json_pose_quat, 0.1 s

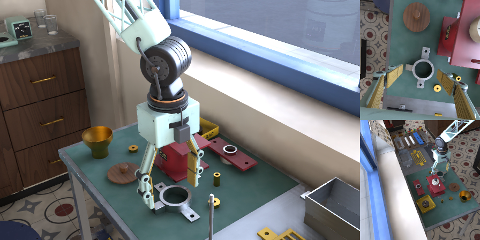R 474 -718 51, 0 0 -100, 100 2 0, 122. Base. Camera 67 -1357 677, 49 72 -49, 82 -57 -2
{"arm": {"position": [0.474, -0.718, 0.051], "rotation": [0.000, -0.700, -0.715, -0.001], "gripper": 0.122}, "base": [0.000, 0.000, 0.000]}

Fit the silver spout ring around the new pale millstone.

{"arm": {"position": [0.474, -0.718, 0.046]}}
